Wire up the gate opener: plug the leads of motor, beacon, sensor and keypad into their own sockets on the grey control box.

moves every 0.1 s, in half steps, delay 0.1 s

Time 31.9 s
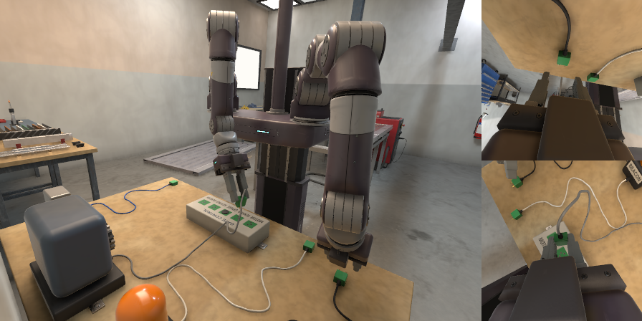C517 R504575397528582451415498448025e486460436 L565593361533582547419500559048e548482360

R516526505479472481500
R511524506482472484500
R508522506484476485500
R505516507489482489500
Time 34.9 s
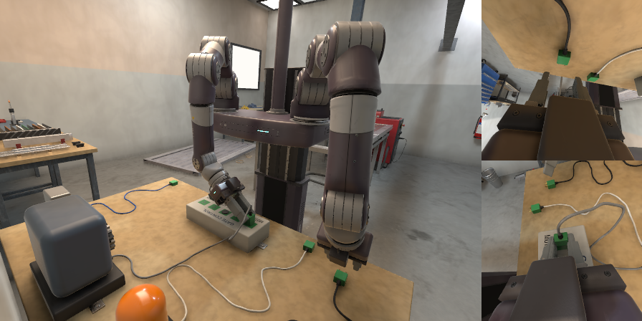C517 R511591399564559451439501421025e473488427 L565593361533582547419500558048e548482360

R500502500
R500498500
hold
R499496502
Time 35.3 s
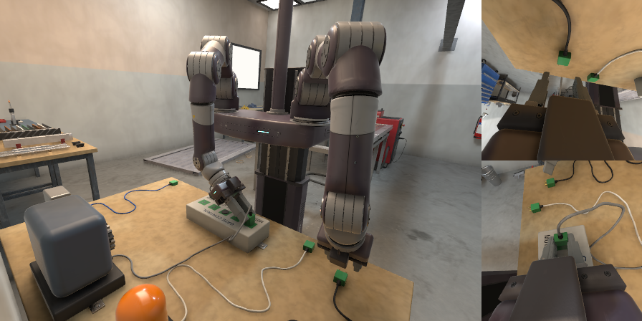C517 R511591399563561452438501421025e474487428 L565593361533582547419500558048e548482360

hold
hold
R499496502500500500517 L499504502
L499512502
L497524500
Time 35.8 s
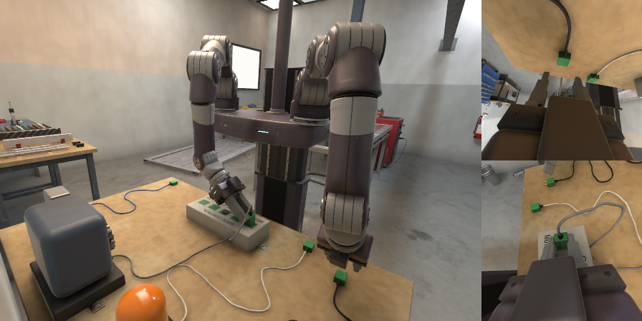C517 R511591399563561452438501421039e474486428 L565594361533582547419500558048e548482360

L497534500498502499500
R498498506 L500532500
R493494509 L502528501497500500500
R486482514 L500522503
